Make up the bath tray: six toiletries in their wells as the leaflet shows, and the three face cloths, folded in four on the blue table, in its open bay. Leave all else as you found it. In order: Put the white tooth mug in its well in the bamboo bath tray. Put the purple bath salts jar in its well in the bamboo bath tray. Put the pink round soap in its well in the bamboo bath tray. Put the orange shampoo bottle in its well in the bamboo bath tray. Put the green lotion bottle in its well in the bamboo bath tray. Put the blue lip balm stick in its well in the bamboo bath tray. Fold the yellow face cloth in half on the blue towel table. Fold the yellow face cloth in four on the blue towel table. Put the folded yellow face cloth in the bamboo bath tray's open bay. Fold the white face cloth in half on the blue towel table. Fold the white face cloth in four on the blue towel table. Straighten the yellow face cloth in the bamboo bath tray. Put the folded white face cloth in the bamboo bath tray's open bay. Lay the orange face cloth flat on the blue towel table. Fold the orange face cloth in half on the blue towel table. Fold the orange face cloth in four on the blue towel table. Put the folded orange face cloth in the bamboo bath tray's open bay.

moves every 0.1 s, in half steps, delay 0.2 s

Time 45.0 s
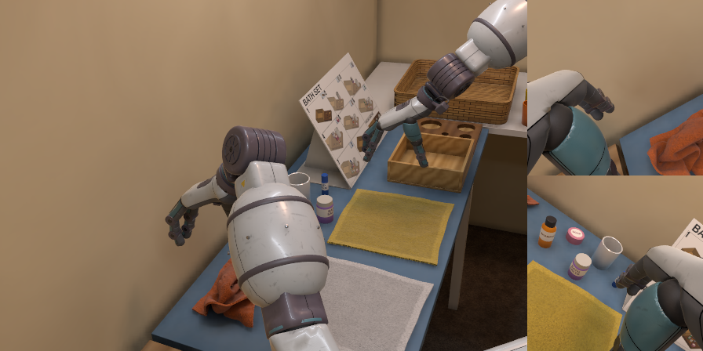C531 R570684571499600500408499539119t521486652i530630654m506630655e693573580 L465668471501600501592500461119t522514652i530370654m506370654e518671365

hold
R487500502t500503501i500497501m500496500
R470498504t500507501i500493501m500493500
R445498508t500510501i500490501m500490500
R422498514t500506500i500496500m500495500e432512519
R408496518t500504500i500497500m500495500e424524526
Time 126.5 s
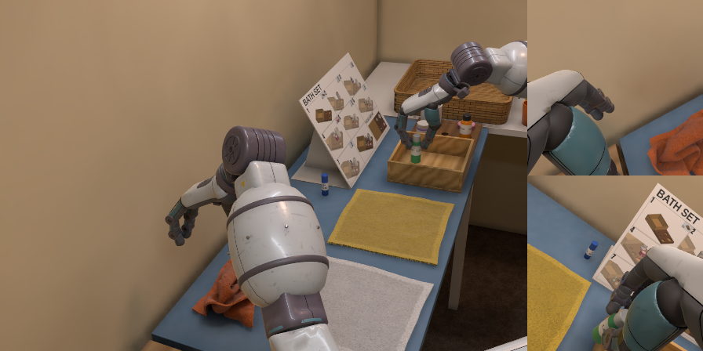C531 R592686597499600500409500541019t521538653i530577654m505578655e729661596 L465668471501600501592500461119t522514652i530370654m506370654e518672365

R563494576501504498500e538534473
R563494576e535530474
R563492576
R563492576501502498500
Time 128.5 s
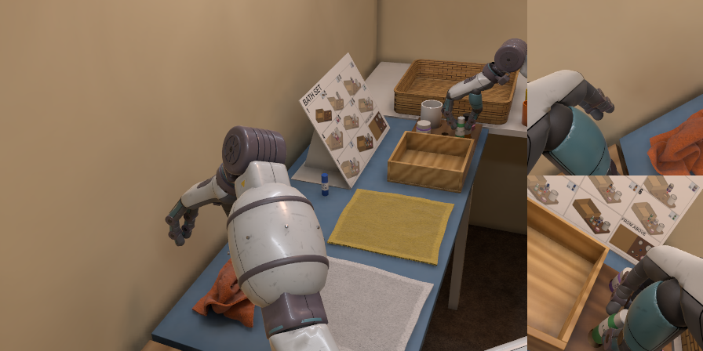C531 R636703650500600500411500547019t521538653i530577654m506578655e749681578 L465668471501600501592500461119t522514652i530370654m506370654e518672365

hold
R502502501
R502504501t500505499
R502508501
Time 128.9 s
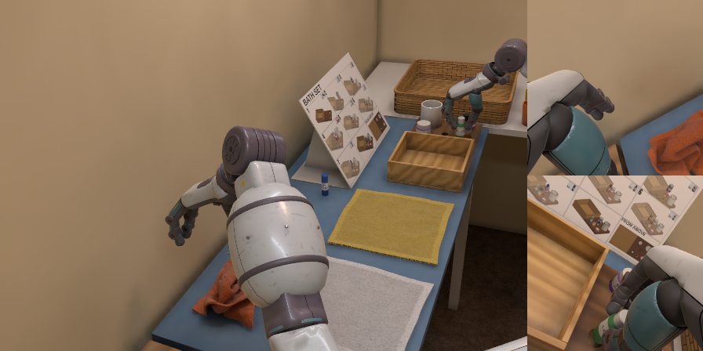C531 R636703650500600500412500547020t521537653i530577655m506578655e749681578 L465668471501600501592500461119t522514652i530370654m506370654e518672365

R502510501
R502510501499500502500
R500510500
R501510498
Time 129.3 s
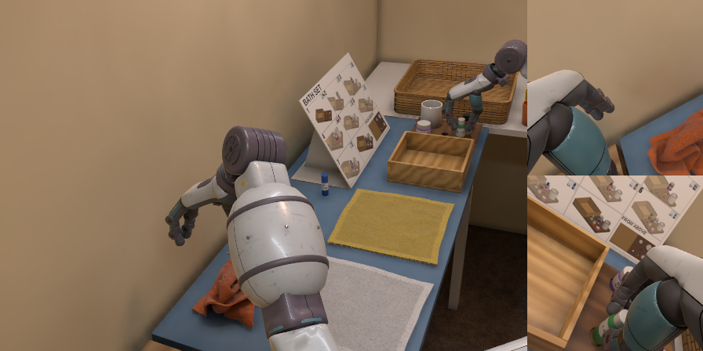C531 R636704650500600500411500547019t521537653i529577655m506578655e750681578 L465668471501600501592500461119t522514652i530370654m506370654e518672365

R500512500
R500510500
R500510500
R500510500
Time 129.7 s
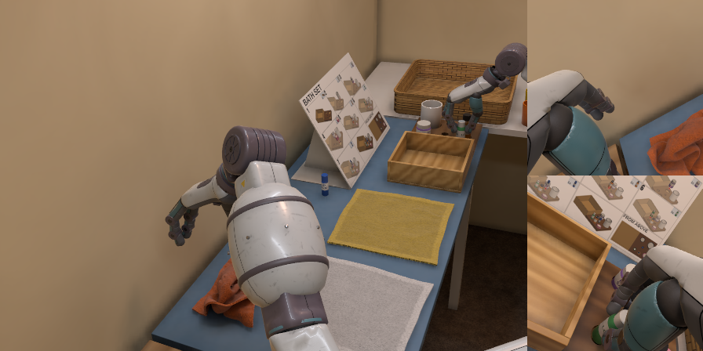C531 R636707650500600500411500547019t521537653i529577655m506578655e750682577 L465668471501600501592500461119t522514652i530370654m506370654e518672365

R500510500
R500508500
R500506500
R500500500
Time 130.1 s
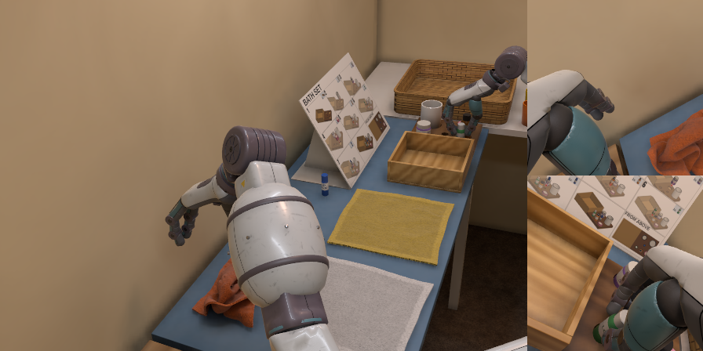C531 R636709650500600500411500547019t521537653i529577655m506578655e750682577 L465668471501600501592500461119t522514652i530370654m506370654e518672365

Rt501506498
hold
Rt501505499
hold
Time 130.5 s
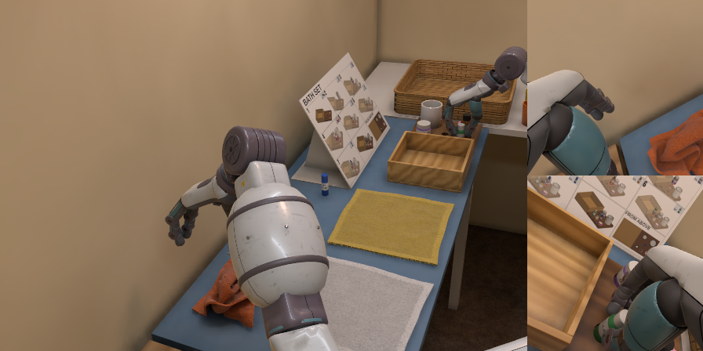C531 R636709650500600500411500547019t521538653i529577655m506578655e750682577 L465668471501600501592500461119t522514652i530370654m506370654e518672365

hold
Rt500505499
Rt500502500i500499500m500499500
Rt500499500i500501500m500501500
hold
Rt500499500i500501500m500501500
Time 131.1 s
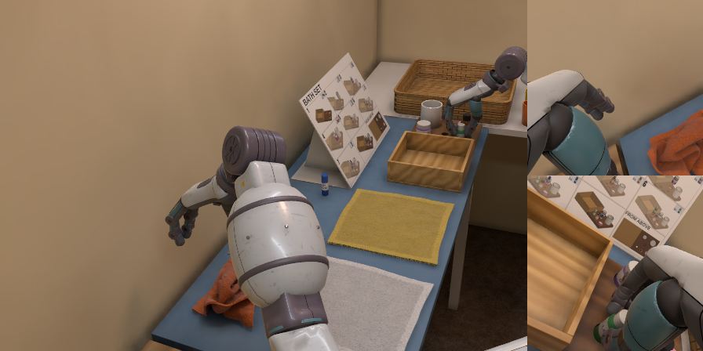C531 R636709650500600500411500547021t521536653i530578655m506578655e750682577 L465668471501600501592500461119t522514652i530370654m506370654e518672365

Rt500499500i500501500m500501500
Rt500498500i500502500m500502500
Rt500494500i500506500m500506500
Rt500493500i500508500m500508500
Rt500495500
hold
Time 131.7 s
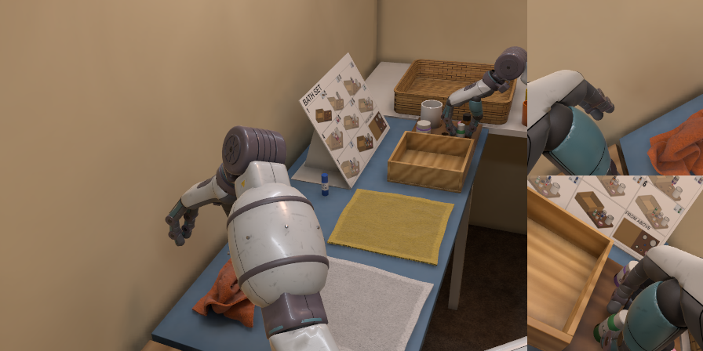C531 R636709650500600500411500547030t521532653i530582655m506583655e750682577 L465668471501600501592500461119t522514652i530370654m506370654e518672365

hold
Rm500500499
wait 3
R500478500
R500454500
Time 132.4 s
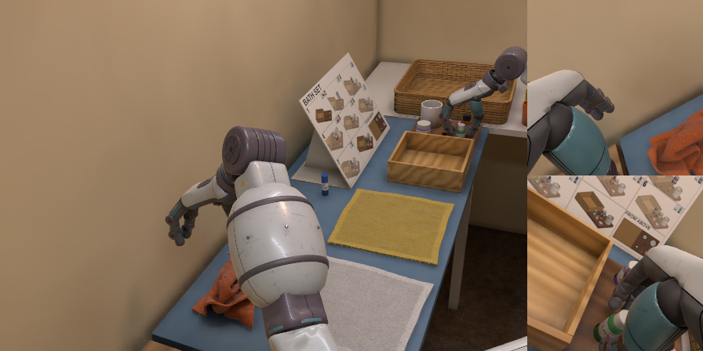C531 R636709650500600500411500547038t521529653i530587655m506587654e750682577 L465668471501600501592500461119t522514652i530370654m506370654e518672365

R498422499
R492408493
R475410475
R456430455501498498500
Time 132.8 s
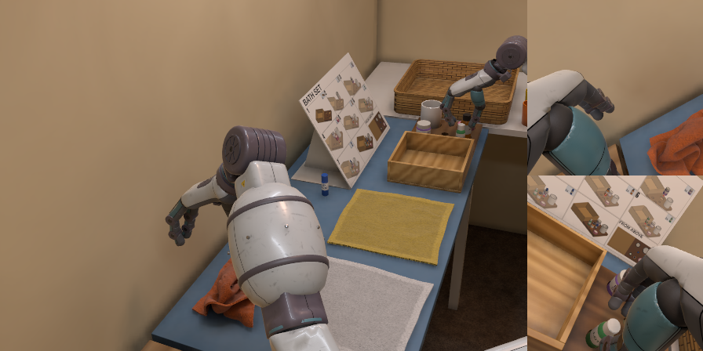C531 R636698650499600500412499547038t521529653i530587655m506587654e749681578 L465668471501600501592500461119t522514652i530370654m506370654e518672365

R439460437501492498500e480472523
R428484428500486500500e481474522
R425502422500484500500e479478521
R425504422500486500500e479478521
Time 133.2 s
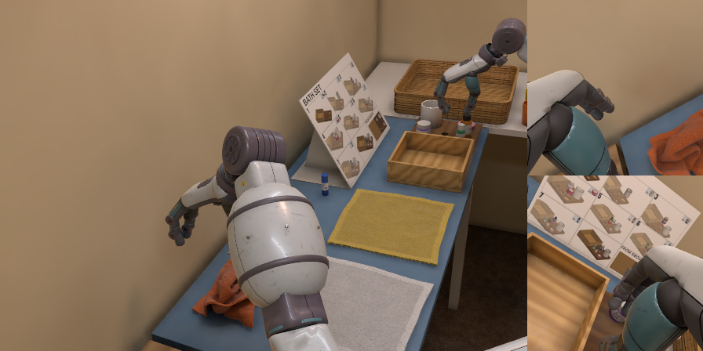C531 R625686638500600501409500542038t521529653i530587655m506587654e744675584 L465668471501600501592500461119t522514652i530370654m506370654e518671365

R425504422498488499500
R425504422497488501500
R425504422499488502500
R424504423499488502500
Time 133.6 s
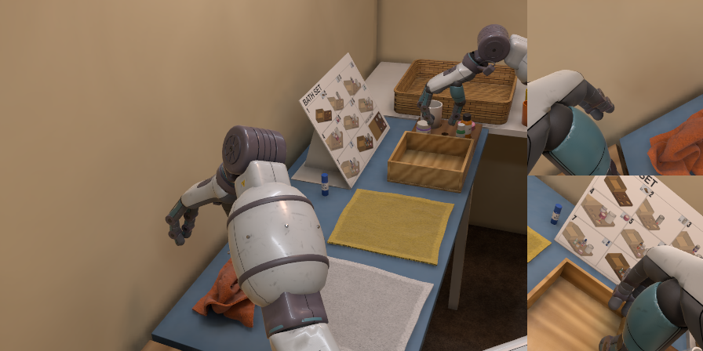C531 R610686622501600501406500534038t521529653i530587655m506587654e738670589 L465668471501600501592500461119t522514652i530370654m506370654e518671365

R422504422499488502500
R425504422499488502500
R425502422499490502500
R425502422499490502500
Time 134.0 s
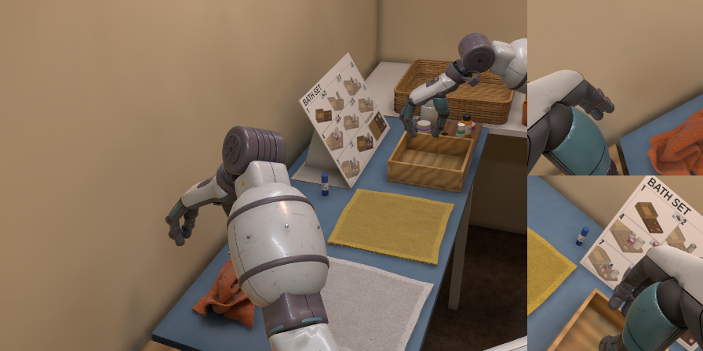C531 R594687607500600501403500526038t521529653i530587655m506587654e730663595 L465668471501600500592500461119t522514652i530370654m506370654e518671365

R424502423499488502500
R423504425499486502500
R415504435498486499500
R408504451498486499500
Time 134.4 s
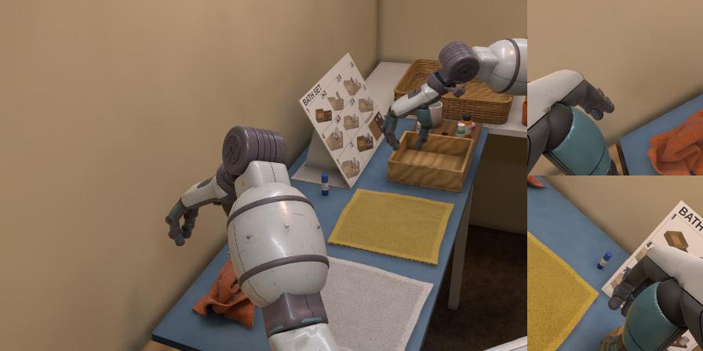C531 R579688591500600501402500518038t521529653i530587655m506587654e717652602 L465668471501600500592500461119t522514652i530370654m506370654e518671365

R399504480499488502500e404438525
R396508506499488502500e407452519
R393508523499488502500
R394506530499488502500
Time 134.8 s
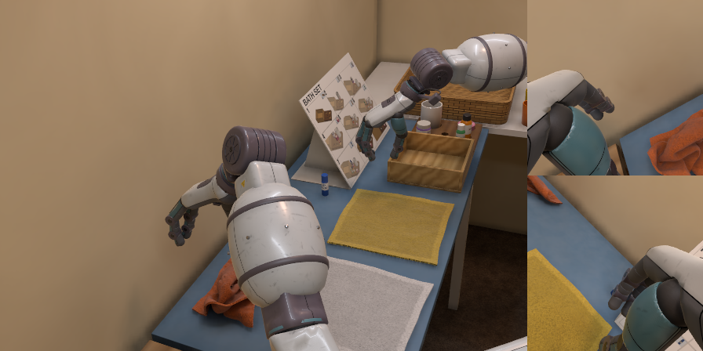C531 R559689585501600500400501509038t521529653i530587655m506587654e697639607 L465668471501600501592500461119t522514652i530370654m506370654e518672365

R395506533501488503500
R396508534501488503500
R401520534501490503500e409486500
R413534534501492503500
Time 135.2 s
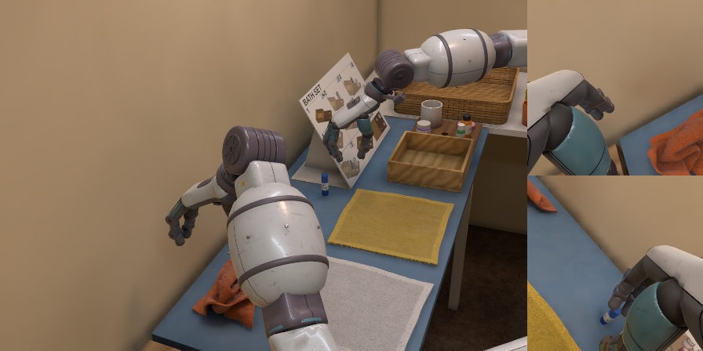C531 R538690591501600500400501501038t521529653i530587655m506587654e677630608 L465668471501600500592500461119t522514652i530370654m506370654e518672365

R447550525
R481550514501498503500
R501532507
hold
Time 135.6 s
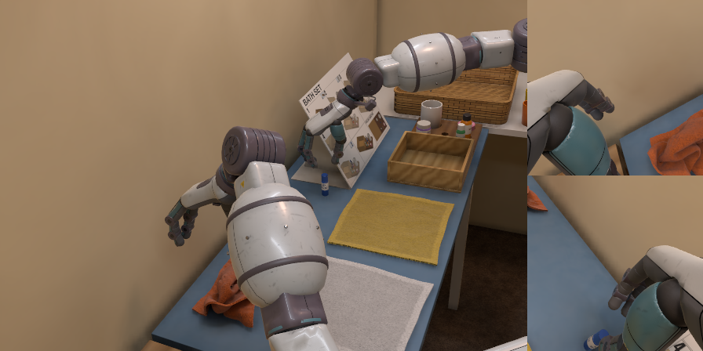C531 R526697595501600500400501497038t521529653i530587655m506587654e665629608 L465668471501600500592500461119t522514652i530370654m506370654e518671365

hold
R500500500
hold
R500504500t501504500i500496500m500497500
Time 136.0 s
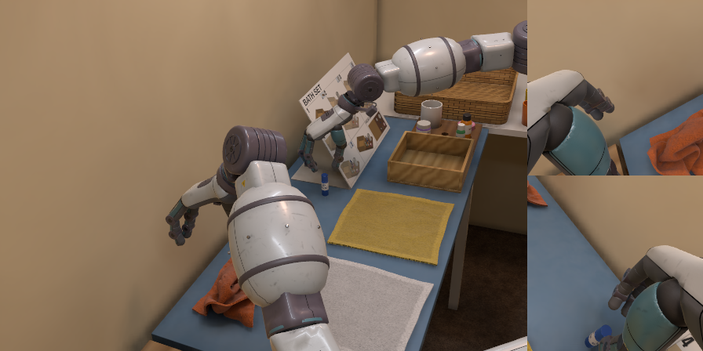C531 R526700596500600500400500496038t521529653i530587655m506587654e665631608 L465668471501600501592500461119t522514652i530370654m506370654e518671365

R502508501t501505500i500495500m500496500
R502514501m500496500
R500522500t500504499i500498499m500499500
R501526498t500501500i501500500
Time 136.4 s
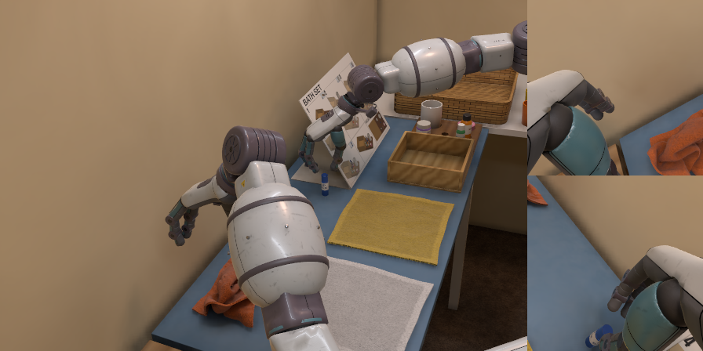C531 R527701596499600500400500496030t522533653i530582655m506584654e665631608 L465668471501600501592500461119t522514652i530370654m506370654e518671365

R503528499t500501500i500499500
R502526501498500499500t500504500i500497500m500499500
R500520500t500499500i499500500
R500512500i500501500
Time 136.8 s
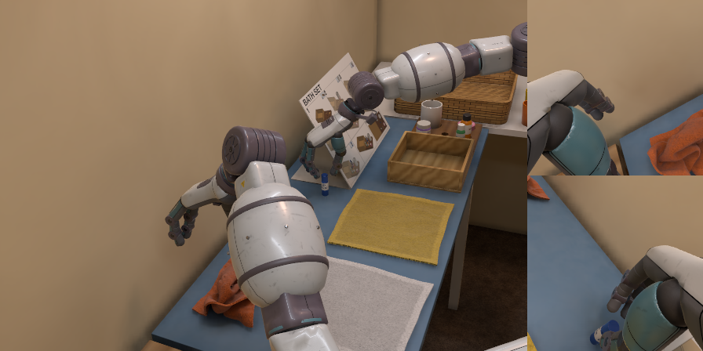C531 R527706596500600500400500496027t522535653i530581654m506584654e665632608 L465668471501600501592500461119t522514652i530370654m506370654e518671365

hold
Rt500499500
R500500500
hold
Rt500501500i500499500m500499500
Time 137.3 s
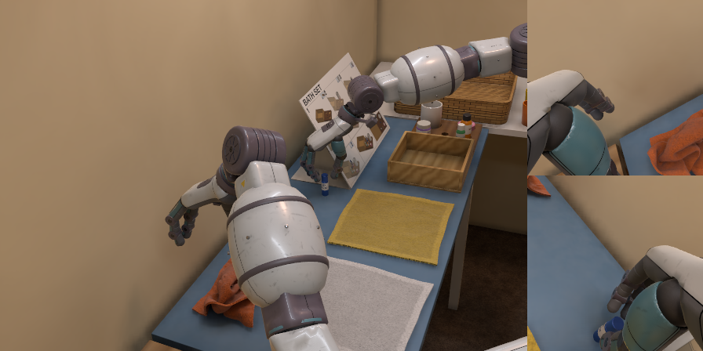C531 R527708596500600500400500496028t521534653i530582654m506583654e664633608 L465668471501600501592500461119t522514652i530370654m506370654e518671365

Rt500505500i500496500m500496500
hold
Rt500504500i500495500m500496500
Rt500504500i500495500m500496500
Ri500495500m500496500
Rt500504500i500495500m500496500
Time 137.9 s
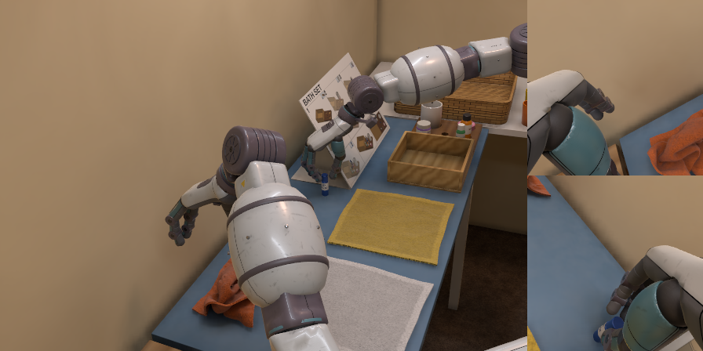C531 R527708596500600500400500496019t522538653i530577655m506578654e664633608 L465668471501600501592500461119t522514652i530370654m506370654e518671365

Rt500504500i500495500m500496500
Rt500499500m500495500
Rt500502499i500499499m500500499
Rt500506498i500498499m500500499
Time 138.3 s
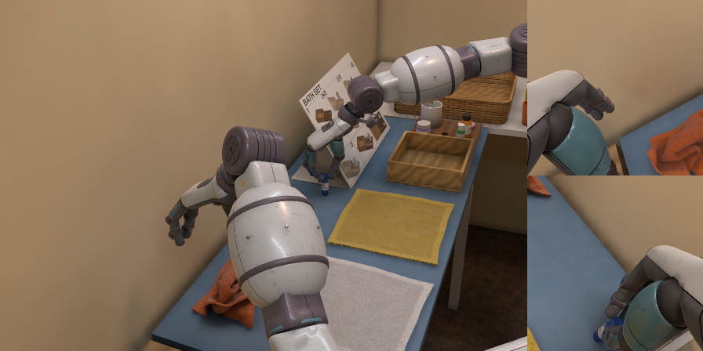C531 R527708596500600500400500496011t522541653i530572655m506574654e664633608 L465668471501600501592500461119t522514652i530370654m506370654e518671365

hold
Rt500506499i500497499m500498500
hold
Rm500497499
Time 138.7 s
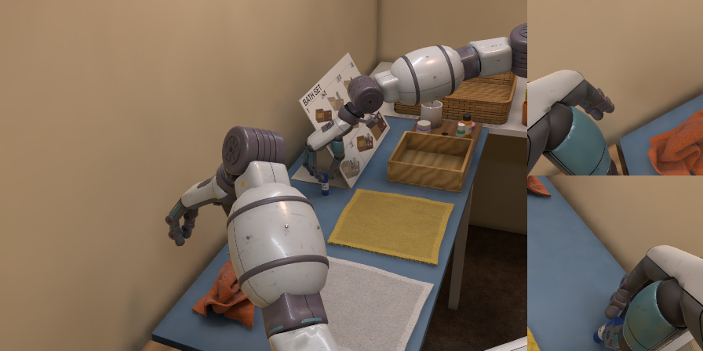C531 R527708596500600500400500496010t522542653i530571655m506575654e664633608 L465668471501600501592500461119t522514652i530370654m506370654e518671365

hold
hold
R499482497
R499460497
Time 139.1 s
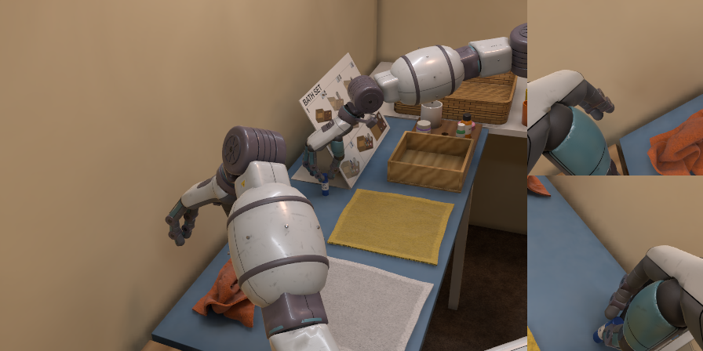C531 R527708596500600500400500496009t522543653i530570654m505574654e664633608 L465668471501600501592500461119t522514652i530370654m506370654e518671365

R502432492
R511420488e517482498
R535424483e537488500
R560444478501500498500e563502503
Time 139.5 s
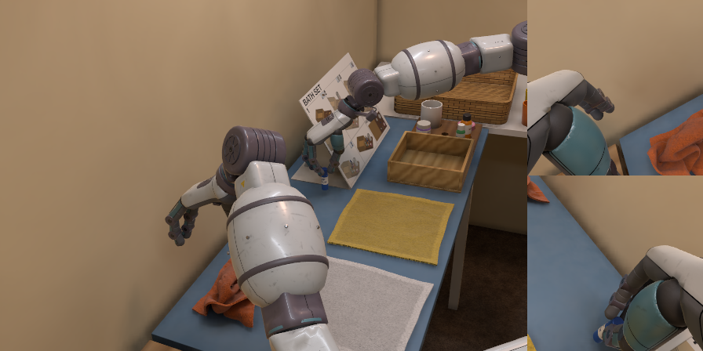C531 R527699595500600500400500496009t522543653i530570654m505574654e666629608 L465668471501600501592500461119t522514652i530370654m506370654e518672365

R581464474
R589478472
R591488473
R591490473
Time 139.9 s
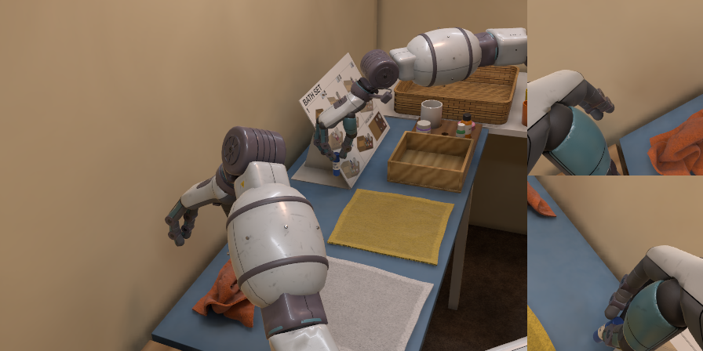C531 R540688590500600500400500497009t522543653i530570654m505574654e681631608 L465668471501600501592500461119t522514652i530370654m506370654e518672365

R591488473
R591488473
R593488485
R592490503
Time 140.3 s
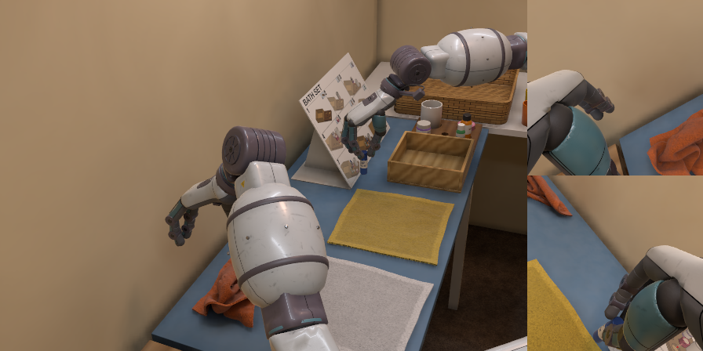C531 R558686585500600500400500497009t522543653i530570654m505574654e698638607 L465668471501600501592500461119t522514652i530370654m506370654e518672365

R583492532501498498500
R570494555
R560496572
R555496578498498499500
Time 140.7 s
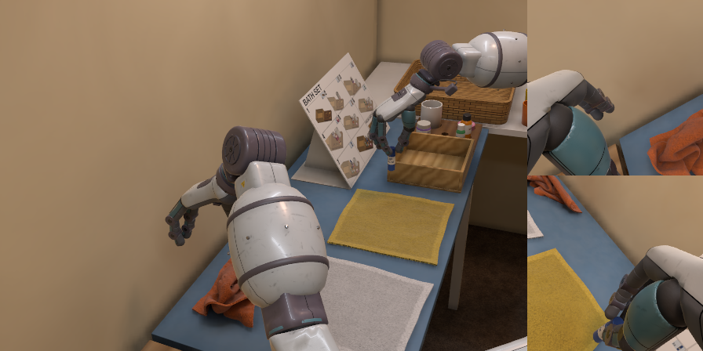C531 R575684587499600501400499496009t522543653i530570654m505574654e714649603 L465668471501600501592500461119t522514652i530370654m506370654e518672365

R553496582
R554496580e534524484
R552496579
R553496577501498498500
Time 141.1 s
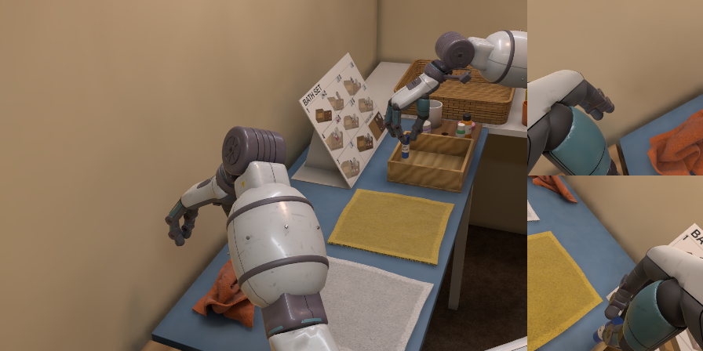C531 R586683602499600500400499495009t522543653i530570654m505574654e723657599 L465668471501600501592500461119t522514652i530370654m506370654e518672365

R552494579
R552494579
R554496580
R552496579501498498500
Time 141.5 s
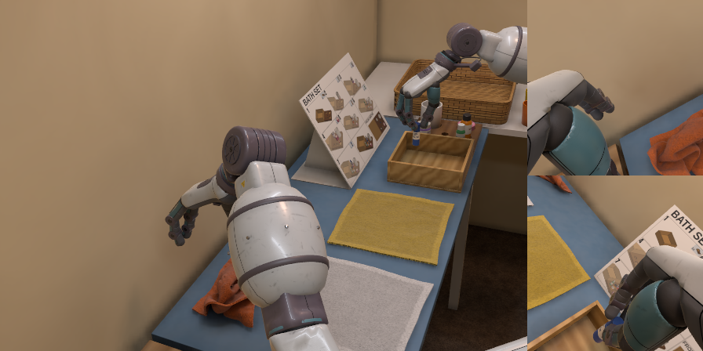C531 R597682618500600500400500494009t522543653i530570654m505574654e728661597 L465668471501600501592500461119t522514652i530370654m506370654e518672365

R554496580e510506494
R552494579e506500497
R553494577e506500497
R553494577e500500500
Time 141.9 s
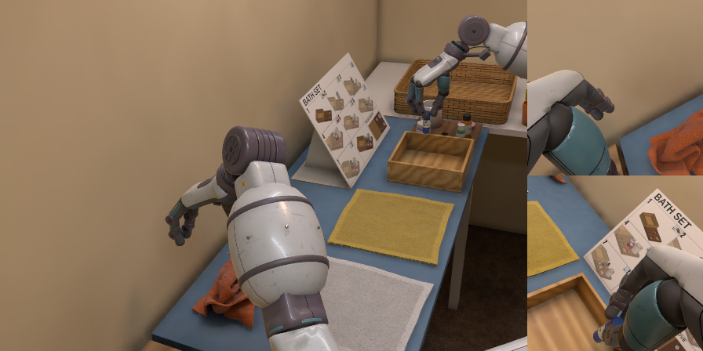C531 R608681634500600500400500493009t522543653i530570654m505574654e730663595 L465668471501600501592500461119t522514652i530370654m506370654e518672365

R553496577501498498500e500498500
R552496579
R552498579
R550502578500498500500
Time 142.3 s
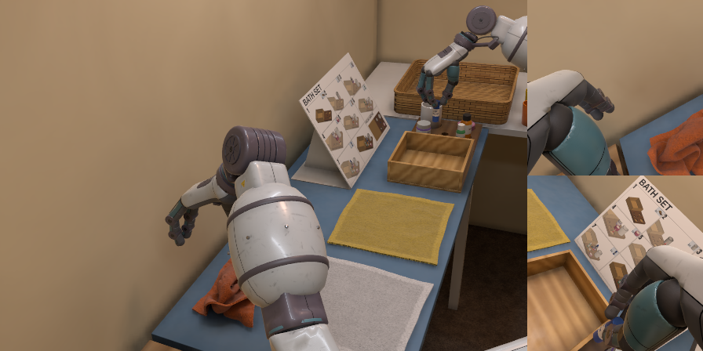C531 R617680648500600500400500492009t522543653i530570654m505574654e730663595 L465668471501600501592500461119t522514652i530370654m506370654e518672365

R545524568
R536550554
R521576532
R508586514e514512492
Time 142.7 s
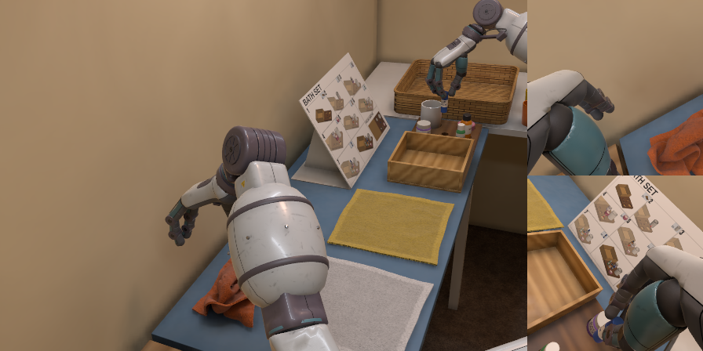C531 R628683665500600499400500491009t522543653i530570654m505574654e729663596 L465668471501600501592500461119t522514652i530370654m506370654e518672365

R502576501e517508489
R501556498
R499528497
hold
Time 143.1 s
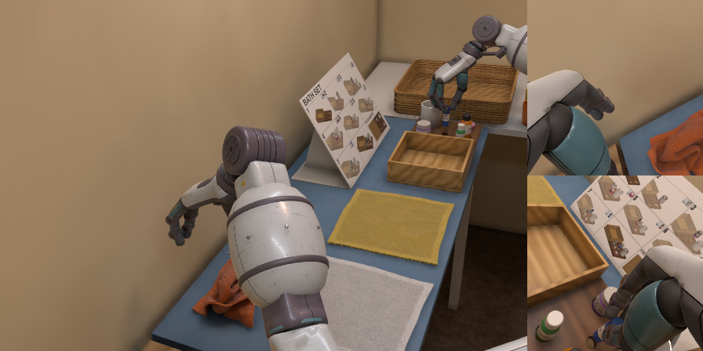C531 R630698668500600500400500491009t522543653i530570654m505574654e731664594 L465668471501600501592500461119t522514652i530370654m506370654e518672365

hold
R500500500
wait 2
R499502502
R501506503
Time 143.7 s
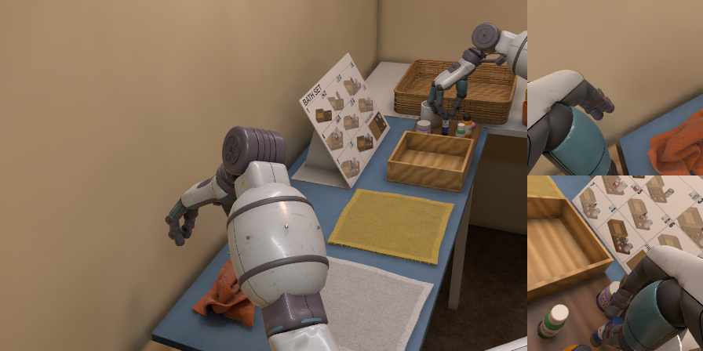C531 R630701667500600500400500491009t522543653i530570654m505574654e731665594 L465668471501600501592500461119t522514652i530370654m506370654e518672365

R501508503
R501510503
R501510503
R501510503
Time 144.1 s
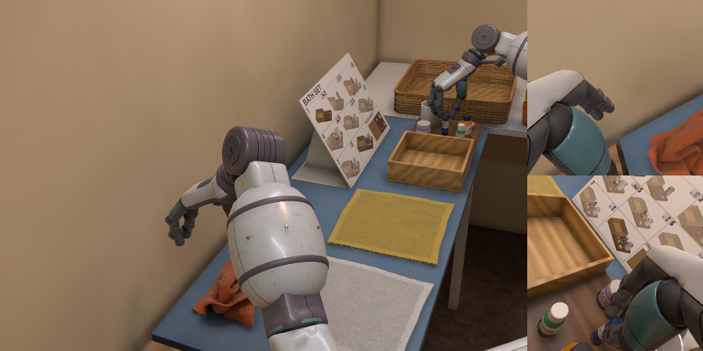C531 R630702668500600500400500491009t522543653i530570654m505574654e731665594 L465668471501600501592500461119t522514652i530370654m506370654e518672365

R499510502502502501500
R500512500
R500512500500500500500
R500512500
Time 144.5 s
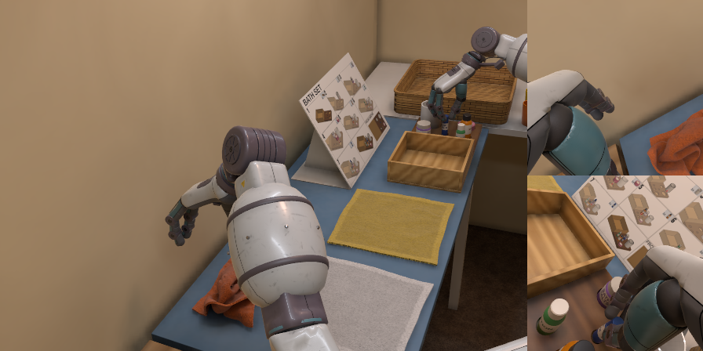C531 R630704668500600501400500492009t522543653i530570654m505574654e732666594 L465668471501600501592500461119t522514652i530370654m506370654e518672365

R500510500
R500510500
R500508500
R500500500
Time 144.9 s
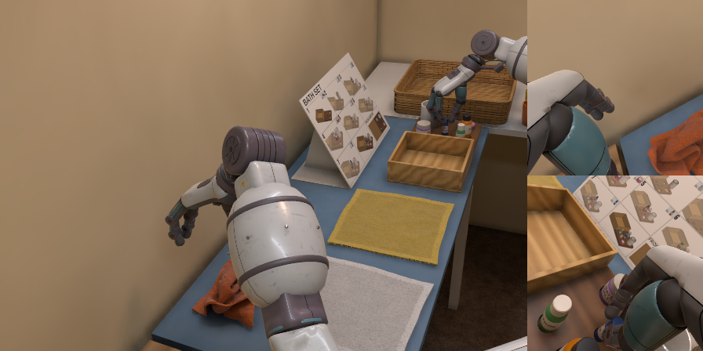C531 R630706668500600500400500491009t522543653i530570654m505574654e732666594 L465668471501600501592500461119t522514652i530370654m506370654e518672365

hold
hold
hold
hold
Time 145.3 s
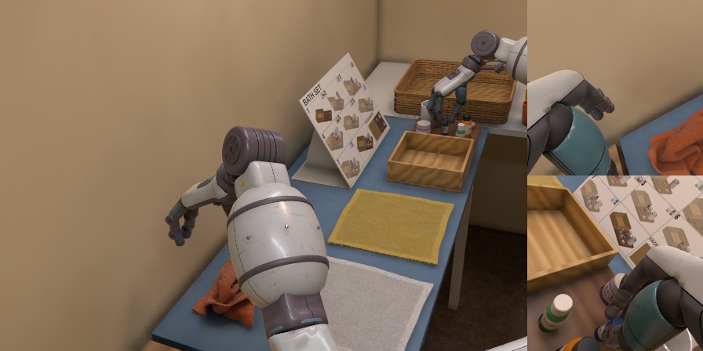C531 R630707668500600500400500491009t522543653i530570654m505574654e732666594 L465668471501600501592500461119t522514652i530370654m506370654e518672365

hold
Rt501505499i500499500
Rt500502500m500499500
Rt500499500i500500499m500501500
Ri500501500
Rt500499500i500501500m500501500
Rt500499500i500502500m500501500
